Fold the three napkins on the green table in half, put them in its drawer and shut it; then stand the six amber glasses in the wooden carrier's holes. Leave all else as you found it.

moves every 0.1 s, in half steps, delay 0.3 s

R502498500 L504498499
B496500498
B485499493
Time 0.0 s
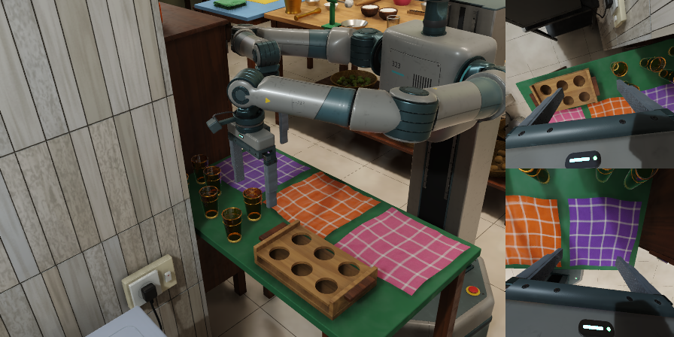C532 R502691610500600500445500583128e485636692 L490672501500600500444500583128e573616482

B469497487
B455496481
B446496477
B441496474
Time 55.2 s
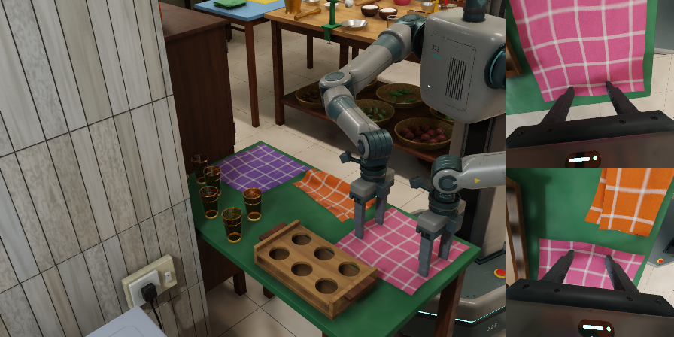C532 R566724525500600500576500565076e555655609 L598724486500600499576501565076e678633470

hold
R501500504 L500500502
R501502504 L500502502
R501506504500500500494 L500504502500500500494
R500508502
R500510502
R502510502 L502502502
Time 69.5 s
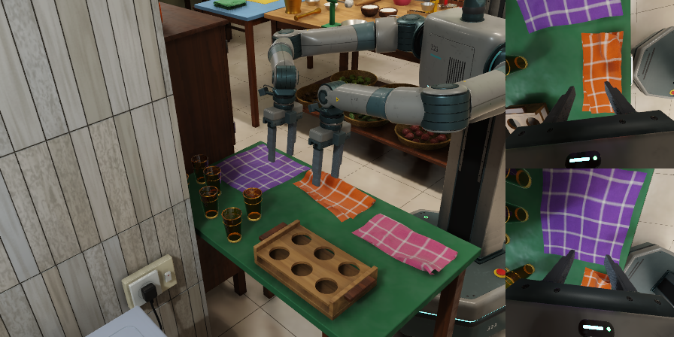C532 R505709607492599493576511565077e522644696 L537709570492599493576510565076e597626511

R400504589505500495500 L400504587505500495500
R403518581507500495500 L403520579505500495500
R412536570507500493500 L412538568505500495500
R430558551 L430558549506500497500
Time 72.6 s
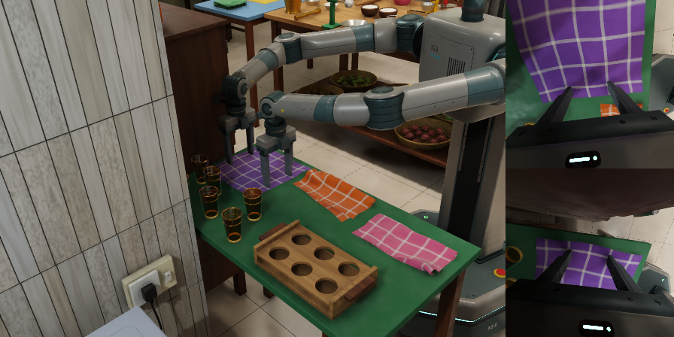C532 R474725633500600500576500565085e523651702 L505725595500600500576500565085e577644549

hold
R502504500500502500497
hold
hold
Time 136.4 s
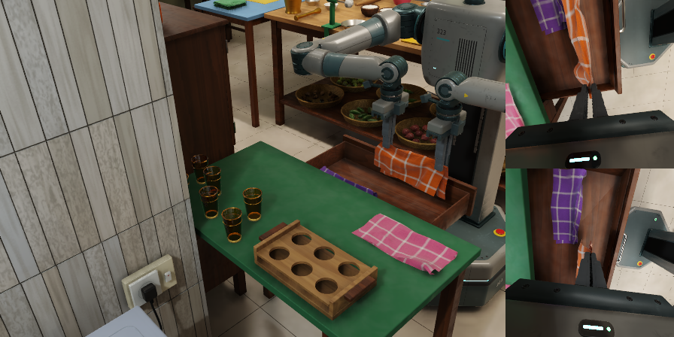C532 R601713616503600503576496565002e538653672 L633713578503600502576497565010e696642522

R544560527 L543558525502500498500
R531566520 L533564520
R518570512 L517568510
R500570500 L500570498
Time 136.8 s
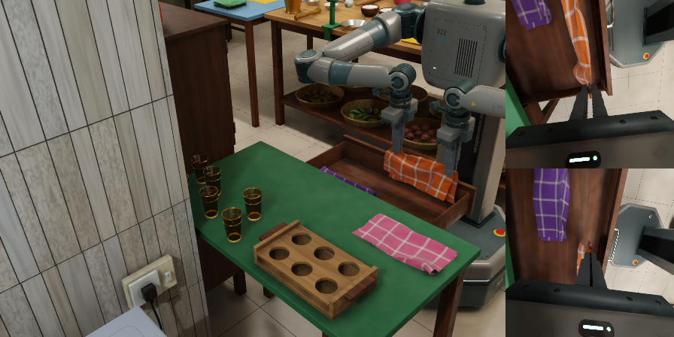C532 R609721620504600505576493565002e541660669 L641722582505600504576494565010e700647522

R487570490500500498500 L486570488502500498500
R473566481503500494500 L475566481503500496500
R467562476507500491500 L471562475507500491500
R462556471511500489500 L464556470509500489500
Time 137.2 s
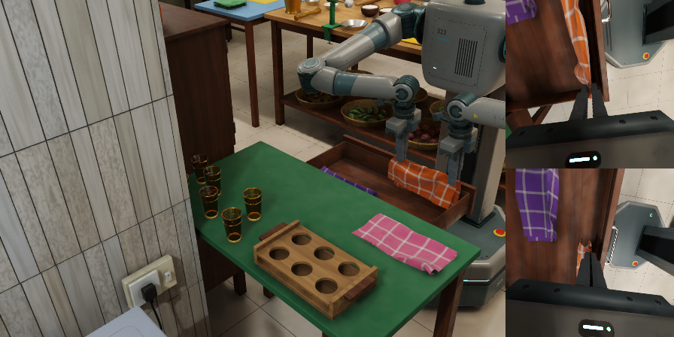C532 R611733620505600506576493565002e542667670 L643733582506600505576492565010e701654523

R460552469510500487500 L460550467511500489500
R455544465510500487500 L457544463512500486500
R453538464512502484500 L455538461512500486500
R453536462512502484500 L453534460512500486500
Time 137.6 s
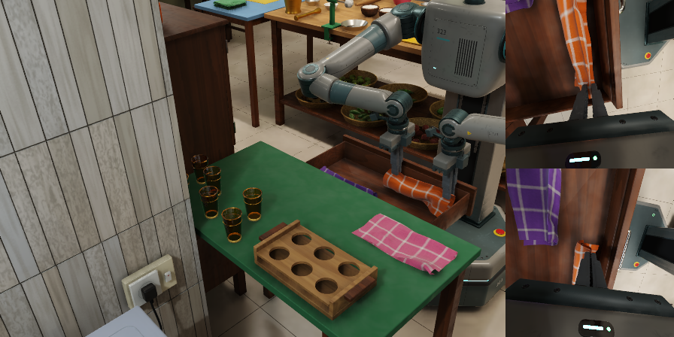C532 R605742616511599511575485564002e543672672 L637742578512599510575485564010e698658524

R453534462512500484500 L453534462512500486500
R457534465510500487500 L457534465510500487500e445516515
R464532470509500489500 L464532470509500489500e449514514
R473526479507500491500 L473526477507500491500
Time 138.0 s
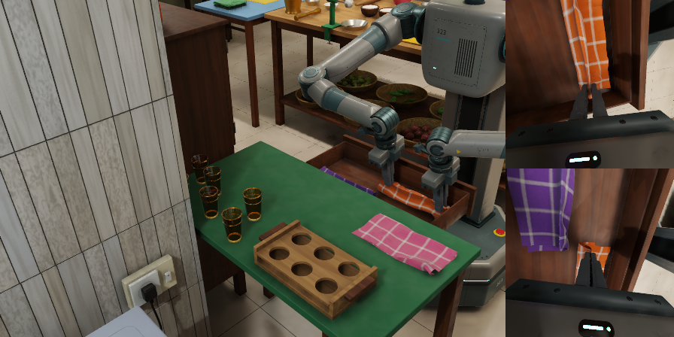C532 R599748610518597517574475563002e544675672 L631748572519597516574475563010e691661526

R480520486505500493500 L482518484505500493500
R487514494 L491512491
hold
hold
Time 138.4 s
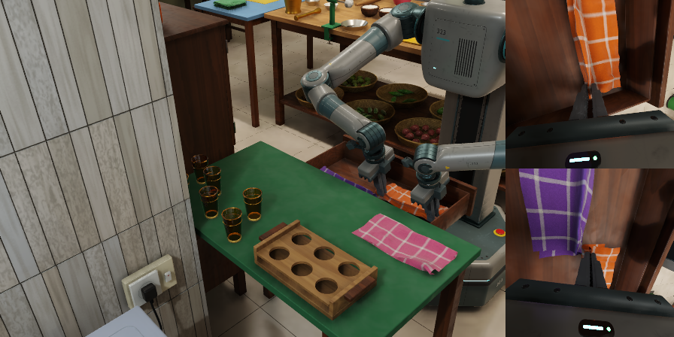C532 R593752605525594522572467561002e546676669 L625753567525594522572466561010e685663528

hold
hold
R501500504500500502510 L500498502498500500510
R501498504500500502518 L500498502498500500518
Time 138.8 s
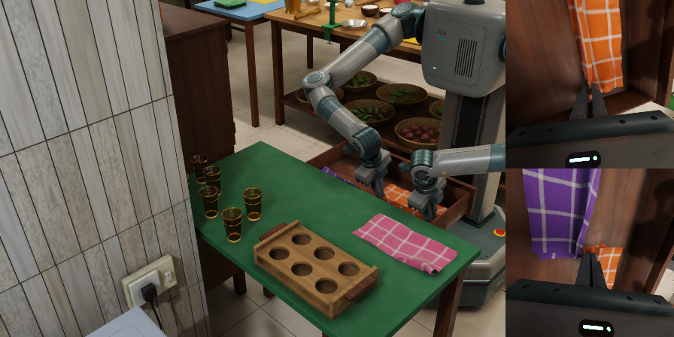C532 R592754605526594522571466561002e547677669 L624754567526594523572465561010e684664528

R502498504 L498496500
R502500504 L500498500
R502492504 L500492500
R502484504 L498484500
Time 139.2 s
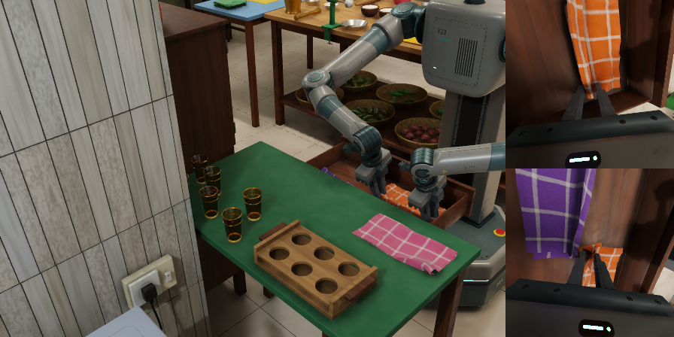C532 R592753605525594522572466561020e547677669 L624753567526594522572466561027e684663528

R500470502 L498470500
R500458500 L496458501
R498446498 L496446499
R498440498 L494440497
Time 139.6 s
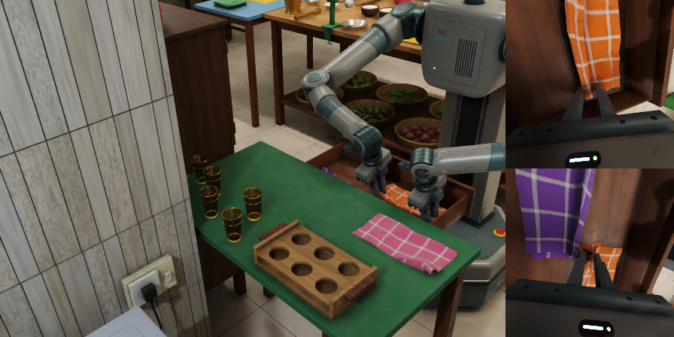C532 R592751605525594522572466561020e546676669 L624751566526594522572466561028e684662528

R496452497 L496452499
hold
R500488502 L500488502
hold
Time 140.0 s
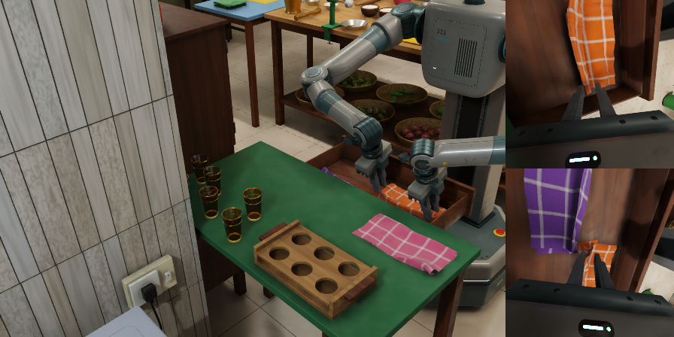C532 R592744604525594522572466561020e545671668 L623744566526594522572466561028e684659527

hold
R500498502
hold
hold
L498498502
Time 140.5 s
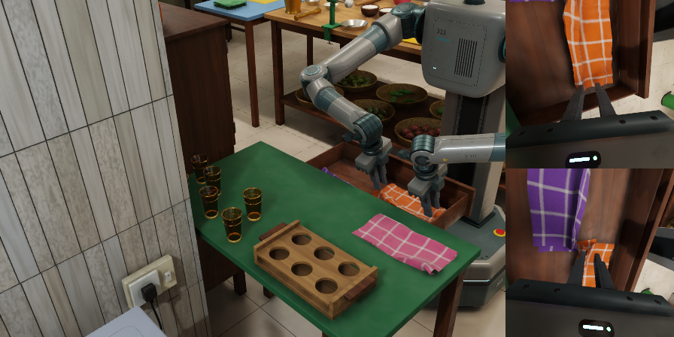C532 R592742604525594522572466561020e544671668 L623742566526594522572466561028e684658527

R498498502
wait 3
R498482496498500502500 L498482496498500502500
R494466487497500504505 L497464488497500504503
R491440473493500507500 L493440477493500509500
R489424461489500511505 L491422465489500511500e521452487
R485410445486500514500 L489410449486500516500e532438484
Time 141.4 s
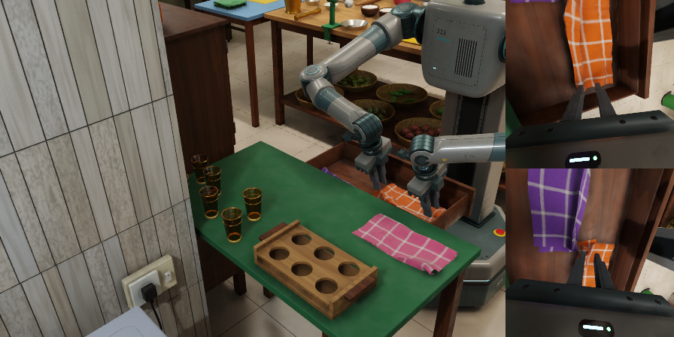C532 R591741604525594522572467561020e544669668 L623741565526594522572466561028e685657526

R483406432484500516500 L487406433484500518500
R481414416484500518500 L485414417484500518500
R484426403486500516500 L486424403486500516500
R488440393488500514500 L488438393488500514500
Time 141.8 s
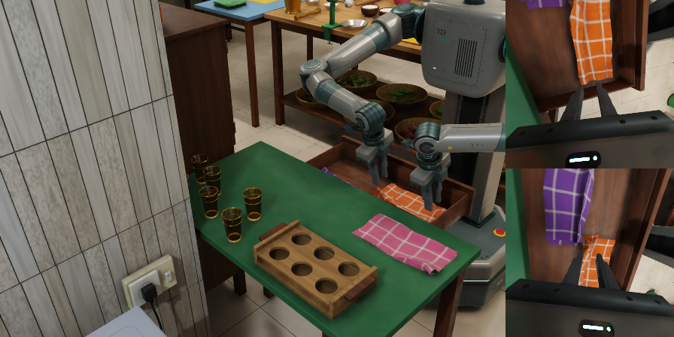C532 R589730597519597517574475563030e544661664 L621730559519597516574475563031e690648524

R492450386487500512500 L490450386489500511500
R493458384489500511500 L491458382491500511500
R495464382489500511500 L491464380491500509500
R493470380489500511500 L490468376489500509500
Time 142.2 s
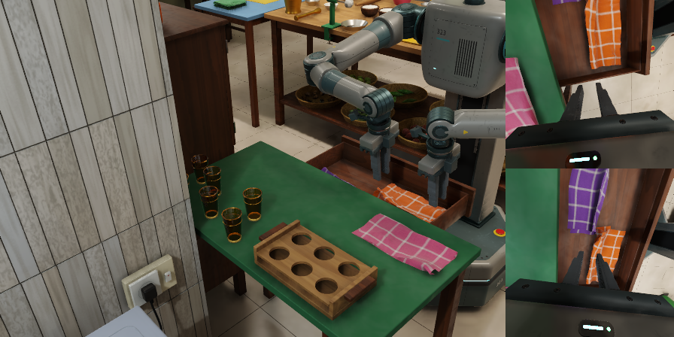C532 R586718579510599509575486564030e549652653 L619718542510599508576487564031e696642522

R491476380489500511500 L488474376489500509500e506488499
R483482379489500511500 L482482377489500511500e500488500
R479490382489500511500 L477490380489500511500
R474506394489500511500 L472504393489500511500
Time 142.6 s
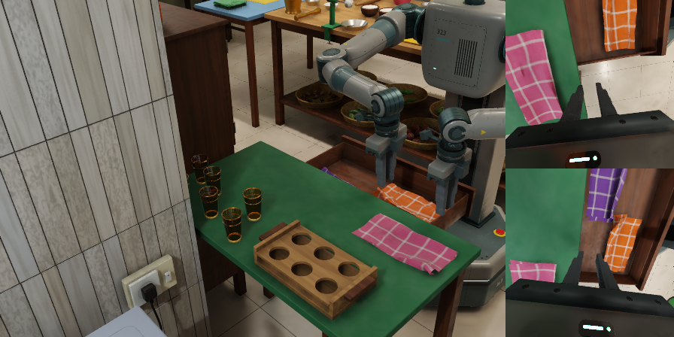C532 R585713560505600504576493565030e561647640 L617713522504600504576494565031e699640522

R471518411489500511500 L470516409489500509500
R474522435491500509500 L473522433491500507500
R478520454493500507500 L480520452493500505500
R485514474 L489512473
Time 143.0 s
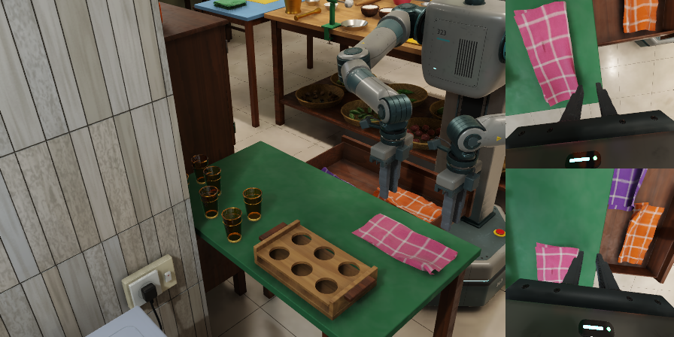C532 R582713543500600500576500565030e576644628 L613713504499600500576501565031e697639522

R493506489497500504500
hold
hold
hold
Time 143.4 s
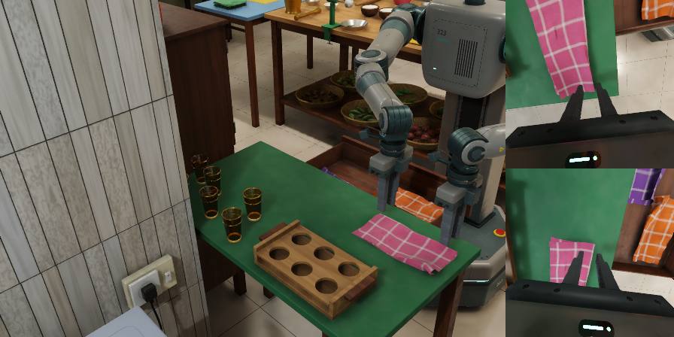C532 R579716536497600498576504565030e584645624 L610716498497600497576504565031e695641523

L500498502
R501498504
R501500506 L502500504500500500503
R503502508 L505502507502500500500
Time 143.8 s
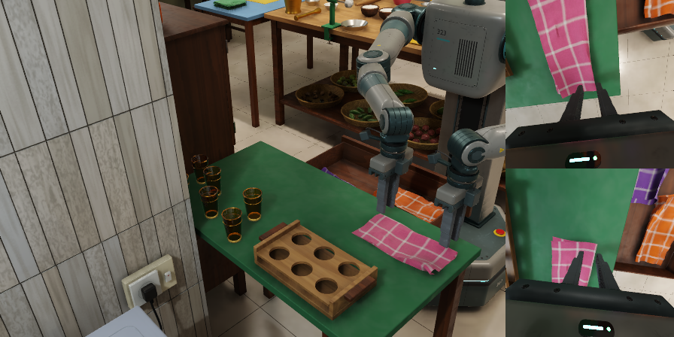C532 R579716536496600497576505565030e584645624 L610716498496600497576505565031e695641523

R505508509 L510506513504500498500
R507514511 L514512516503498496500
R507520511 L514520518503498496500
R507526511 L514528516503498496500
R505530509498500498500 L509530511503500496503
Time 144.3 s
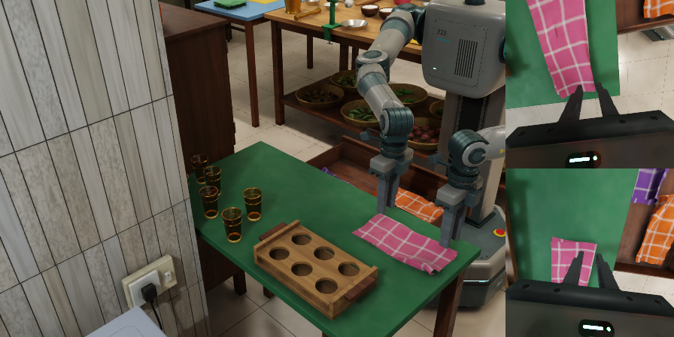C532 R579717537496600497576505565030e583646624 L611717499497600498576503565034e695642522

R505530507 L507530507
R501524506 L503524506
R502518504 L502518504
R502512504 L502510504
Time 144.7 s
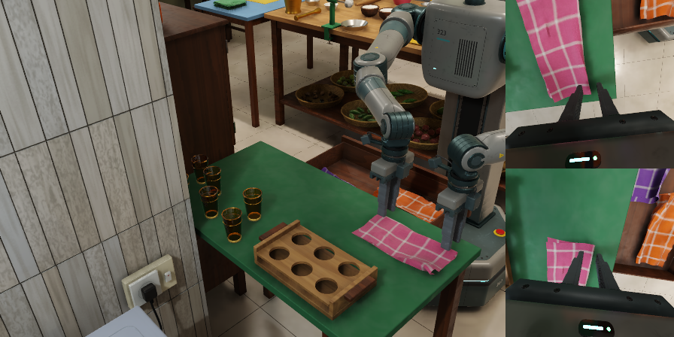C532 R580721537496600497576505565030e581648626 L613721500499600500576501565037e695644523

hold
L500500502
R501498504
hold
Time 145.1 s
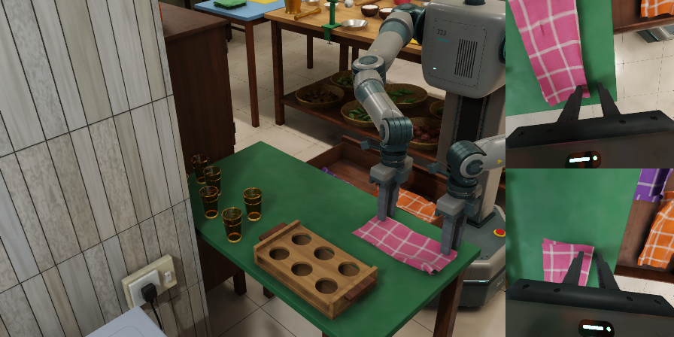C532 R580725537496600496576505565030e582650626 L613724501500600500576500565037e695645523

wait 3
R501496506 L501496504
hold
R501496506
hold
hold
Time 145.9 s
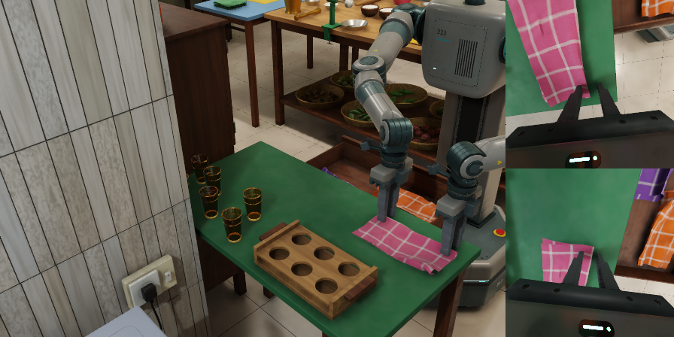C532 R580725538497600496576505565030e581650626 L613725501500600500576500565037e695646523

hold
R501498504 L500500502
R501500504500500500496 L500502502
R501502504 L498504502
R500504502500500500496 L496504501
R498504502 L494504499
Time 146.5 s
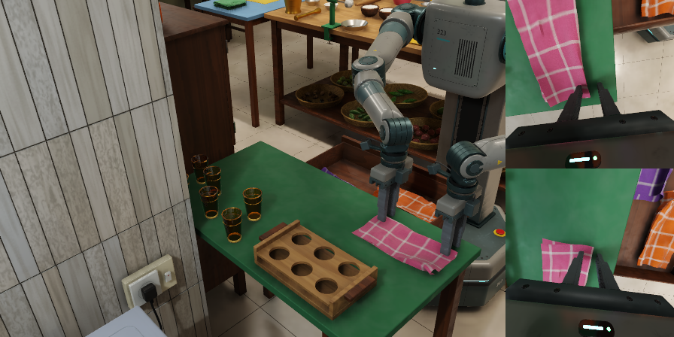C532 R580724538496600496576505565026e581650626 L613725501500600500576500565037e695646523

R498504500500500500496 L492504497
R496504501 L491506495
R496506501500500500496 L489504493
R496506501 L489504491
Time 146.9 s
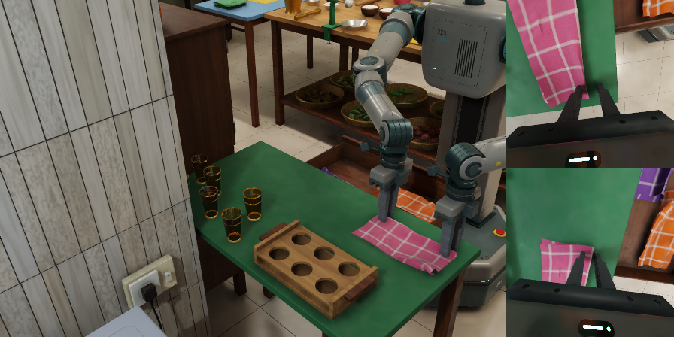C532 R580725537497600496576505565018e582651625 L613725500500600500576500565037e694646523

R496504501500500500495 L487502492
R494504499 L487502492
R494502499500500500495 L487504492
R492502499 L487504494
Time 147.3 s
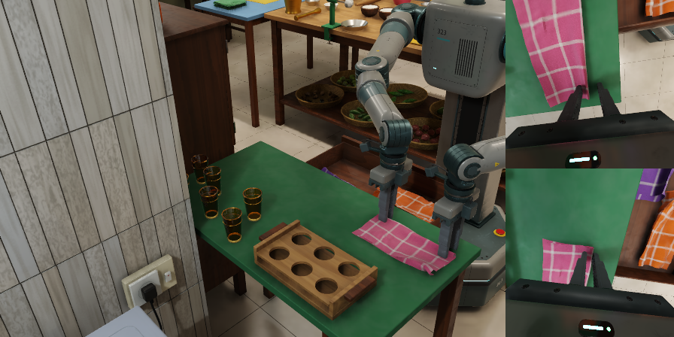C532 R580725537496600496576505565011e584650625 L611725499500600500576500565036e692646523

R490506501 L489504493
R490504501
L494504497
R490504503
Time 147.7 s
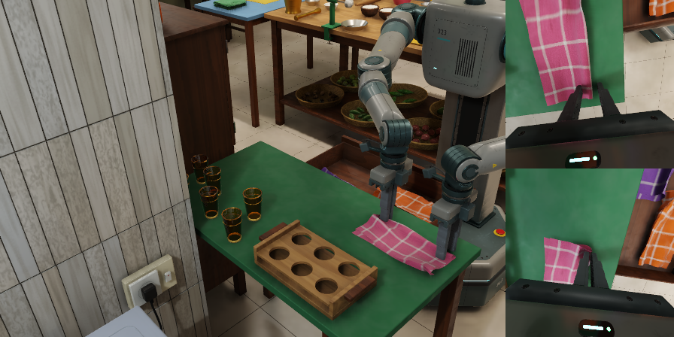C532 R580725536497600496576505565006e585650624 L609725498500600500576500565036e689647524

L498502500
hold
R497504506500500502495
hold
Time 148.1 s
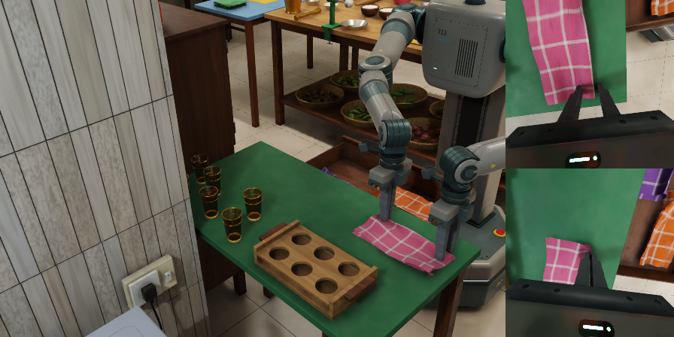C532 R579725536497600496576505565004e586650623 L608725497500600500576500565036e689647524

hold
hold
hold
hold
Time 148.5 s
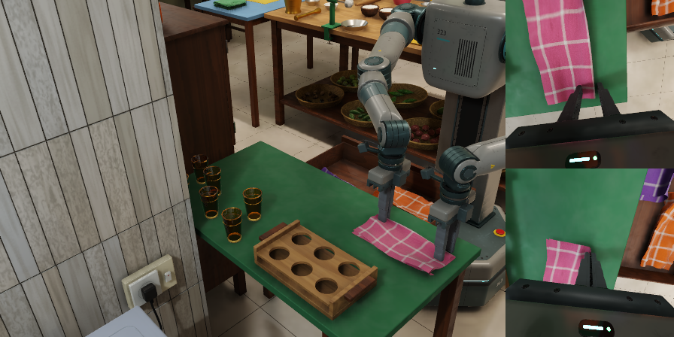C532 R578725536496600496576506565002e585650624 L608725497500600500576500565037e689647524

hold
L500494502
L500490502500500500494
L501488504497500504500
L503488506495500507496
L505490507495500507500
L507494507497500504500
